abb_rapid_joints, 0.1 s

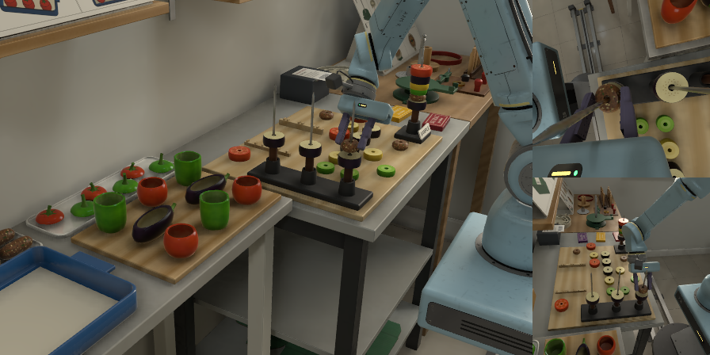R joints -5 22 -27 126 32 74 12, 432 5 144, 1 61 -79, 100 -2 0, 37. Torso joints 465. Camera -20 1098 636, 45 -78 -45, -86 -51 2
MoveAbsJ [-5.2,22.1,-27.2,126.3,31.7,74.5,11.7], vmax, fine, tool0;
g_MoveTo 36.9;
Set_torso [465.0];

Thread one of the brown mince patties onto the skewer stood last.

MoveAbsJ [-4.8,23.2,-26.9,126.8,32.9,73.5,10.5], vmax, fine, tool0;
g_MoveTo 31.4;
